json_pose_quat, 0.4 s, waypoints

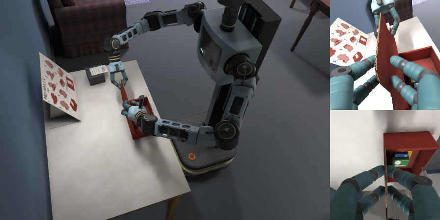R 532 -137 814, 0 55 -84, -100 3 3, 0, tips 19 -5 131, 19 7 131, -19 8 131, -19 -5 130. L 531 72 887, 16 -88 -44, -93 1 -37, 14, tips 18 15 131, 19 -16 132, -19 -16 131, -19 15 131. Base. Camera 675 833 1839, -24 -57 -79, -94 33 5
{"right": {"position": [0.532, -0.137, 0.814], "rotation": [0.197, -0.663, 0.692, 0.207], "gripper": 0.000, "thumb": [0.019, -0.005, 0.131], "index": [0.019, 0.007, 0.131], "middle": [-0.019, 0.008, 0.131], "ring": [-0.019, -0.005, 0.130]}, "left": {"position": [0.531, 0.072, 0.887], "rotation": [0.245, 0.524, -0.668, 0.468], "gripper": 0.014, "thumb": [0.018, 0.015, 0.131], "index": [0.019, -0.016, 0.132], "middle": [-0.019, -0.016, 0.131], "ring": [-0.019, 0.015, 0.131]}, "base": [0.000, 0.000, 0.000]}

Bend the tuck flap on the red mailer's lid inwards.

{"right": {"position": [0.532, -0.137, 0.815], "thumb": [0.019, 0.010, 0.123], "index": [0.019, -0.015, 0.118], "middle": [-0.019, -0.013, 0.119], "ring": [-0.019, 0.013, 0.119]}, "left": {"position": [0.509, 0.072, 0.877], "rotation": [0.027, 0.349, -0.709, 0.613], "gripper": 0.005, "thumb": [0.018, 0.016, 0.131], "index": [0.019, -0.015, 0.131], "ring": [-0.019, 0.016, 0.131]}}
